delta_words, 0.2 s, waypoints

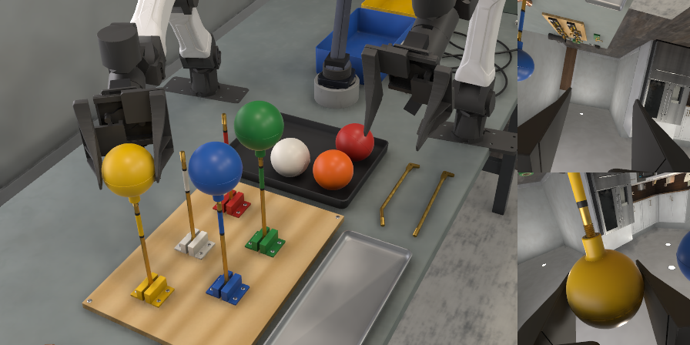R -206 589 780, 12 1 -99, 99 -1 12, 75. L 165 574 838, -46 40 -79, 87 1 -50, 75. Camera 842, -3 60 80, 100 4 0

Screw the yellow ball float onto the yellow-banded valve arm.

R right 1 up 1 near 16 tipaway 0 close 1 L right 0 close 1
